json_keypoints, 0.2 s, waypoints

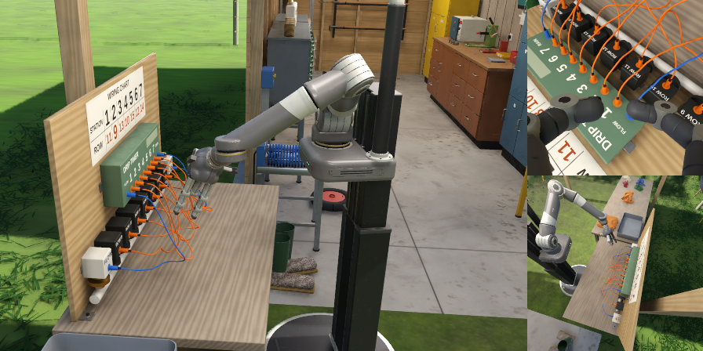R 575 144 346, 43 -68 -59, 15 70 -70, 22, tips 0 -24 158, 30 125 157, 0 22 160, -30 125 157. Base. Camera 589 1739 1005, -15 -91 -38, -99 15 3
{"arm": {"points": [523.7, 226.4, 416.9, 571.7, 129.6, 360.6, 578.2, 159.1, 331.1], "thumb": [0.0, -23.6, 157.8], "index": [30.3, 124.8, 156.7], "middle": [0.0, 21.9, 160.0], "ring": [-30.3, 125.1, 156.6]}, "base": [0.0, 0.0, 0.000]}

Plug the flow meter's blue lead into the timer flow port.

{"arm": {"points": [497.0, 233.8, 444.9, 543.9, 136.4, 388.8, 550.6, 165.4, 359.5], "thumb": [0.0, -23.4, 157.8], "index": [30.3, 124.6, 157.1], "middle": [0.0, 21.9, 160.2], "ring": [-30.3, 124.8, 156.6]}}
